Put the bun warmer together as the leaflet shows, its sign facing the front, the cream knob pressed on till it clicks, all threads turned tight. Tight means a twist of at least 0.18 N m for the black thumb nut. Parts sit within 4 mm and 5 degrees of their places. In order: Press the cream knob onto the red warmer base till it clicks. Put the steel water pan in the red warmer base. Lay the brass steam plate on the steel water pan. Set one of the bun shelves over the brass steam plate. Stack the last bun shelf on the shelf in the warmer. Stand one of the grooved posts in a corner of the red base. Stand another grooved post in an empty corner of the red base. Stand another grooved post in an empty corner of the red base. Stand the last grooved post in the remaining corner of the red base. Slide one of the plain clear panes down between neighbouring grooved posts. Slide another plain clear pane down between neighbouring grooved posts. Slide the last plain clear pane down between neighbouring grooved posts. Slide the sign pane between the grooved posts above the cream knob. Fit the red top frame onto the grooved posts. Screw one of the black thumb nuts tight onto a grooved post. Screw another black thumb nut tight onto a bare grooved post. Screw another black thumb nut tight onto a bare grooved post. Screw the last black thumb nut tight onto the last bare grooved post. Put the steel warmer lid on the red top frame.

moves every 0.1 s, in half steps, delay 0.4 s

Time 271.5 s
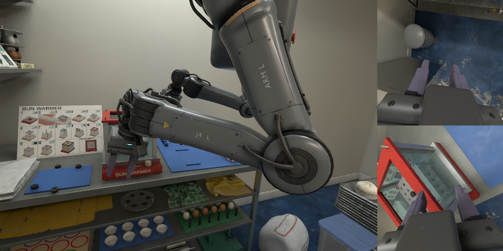C514 R470553506459586530588546487056e571534496 L452572383469594514590525536042e543532329

R563542451501464479500
R540528463500476487500
R518514483
hold
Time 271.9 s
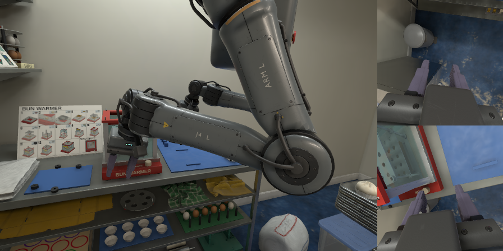C514 R491566491463591518592532523056e595533473 L452572382469594514590525536042e543532329

hold
R498498501499500498500
hold
R500500500
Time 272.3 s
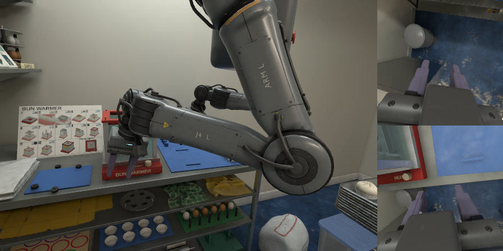C514 R499572485468594514590525536056e604529468 L452572382469594514590525536042e543532329

B500500499
B501503494
B502507485
B503512475
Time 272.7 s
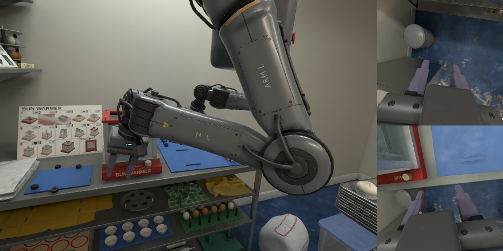C514 R498571485469594514590524536056e603530468 L452572382469594514590525536042e543532329

B504516467
B506519459
B507523450
B508526443
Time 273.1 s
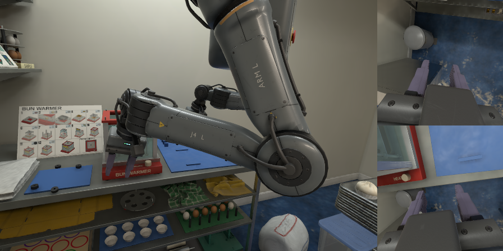C514 R500571485470594515591524533056e604530466 L450572384469594515591525533042e540532328

B509529437
B511531432
B512533428
B512535424
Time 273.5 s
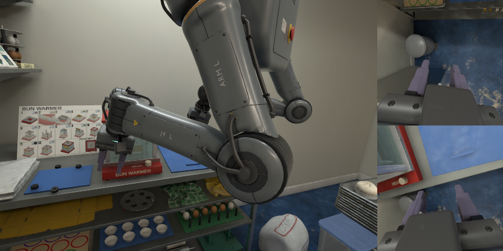C514 R505571483472594519595524521056e605530451 L442572390472594519595525520042e525532322

B512536422
B512536421
B512536421
B512536421
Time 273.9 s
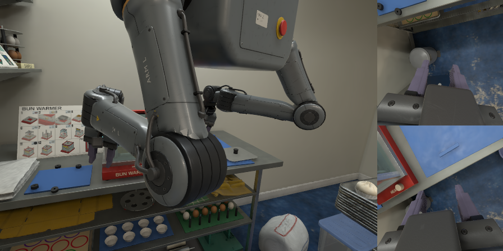C514 R512571479476594524597524500056e604530427 L431572401476594524597525499042e498532317

B512535423
B511533428
B510531432
B510529437
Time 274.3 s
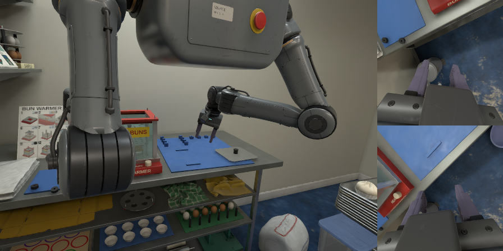C514 R519571472483594529594524476056e595530400 L422572417483594529594525476042e467532319

B509526443
B507523450
B505519458
B504515466
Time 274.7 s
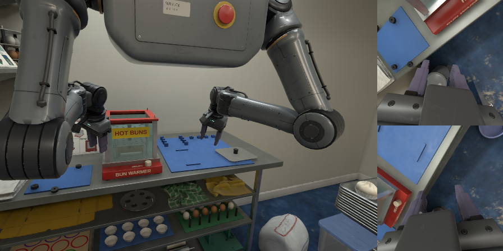C514 R524571465490594532587524456056e582530377 L417572432490594532586525456042e439532327

B504512475
B502508484
hold
hold
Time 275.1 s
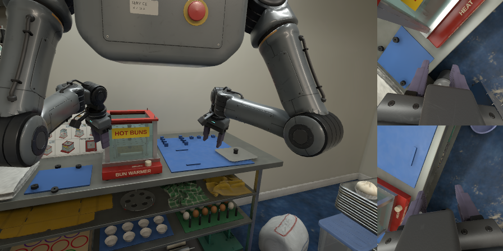C514 R527571459495594533579524444056e570530363 L416572443495594534579525444042e421532337

hold
hold
hold
hold
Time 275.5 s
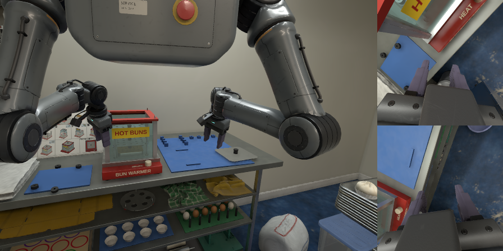C514 R527571458496594534577524441056e566530359 L415572446496594534576525440042e415532341

L472496515506484499500
L440490532512466497500
L417486543517450494500
L410486549519440493500
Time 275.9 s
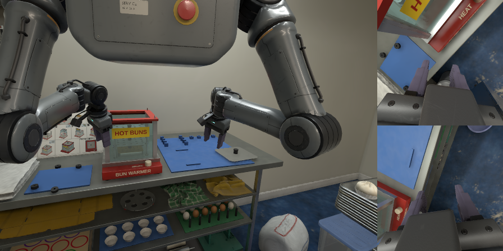C514 R527571458496594534577524441056e566530359 L416572446496594534576525441042e415532341

L407484548517440494500
L413488545514446491500
L425508537505452487500
L431532532496454482500
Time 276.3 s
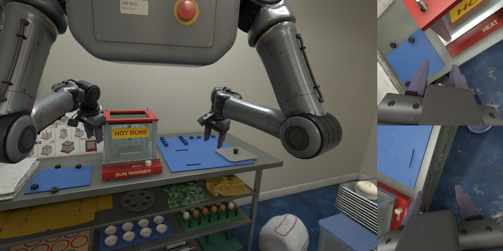C514 R528571458496594534577524441056e566530359 L402570453488591540591526468042e411533343

L428552534495458480500
L420566537496462482500
L420572537492470484500
L419572540489478485500
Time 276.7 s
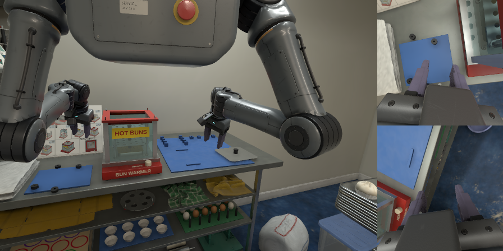C514 R527571458496594534577524441056e566530359 L384570462479590539598519508042e409536352

L421572539481488487500
L421572535473496484500
L423570534470500483500
L429564533471502485500
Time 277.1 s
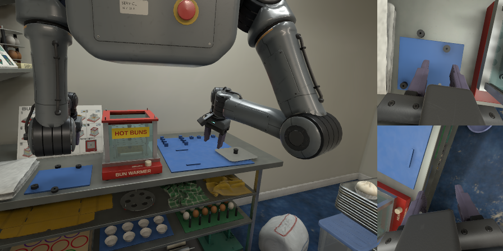C514 R527571458496594534577524441056e566530359 L367585471483594529594506533042e416541372

L445548524477500489500
L467532513485500492500
L486518504
L496506500497500499500
